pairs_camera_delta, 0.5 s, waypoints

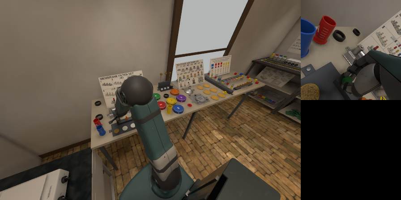R -260 169 821, 0 76 65, -61 -52 60, 13, tips 16 32 124, 24 59 125, 6 61 125. Base. Head -38 41. Camera 709, 0 -76 -65

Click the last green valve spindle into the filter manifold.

position x=-11 y=-94 z=-15 rotation rx=+0.2 ry=+1.7 rz=+1.6 grip=-13 thumb thumb_x=+1 thumb_y=+16 thumb_z=-6 index index_x=-2 index_y=-8 index_z=-3 middle middle_x=+0 middle_y=-9 middle_z=-4 | base forward=+0 left=+0 turn_left=+0.0
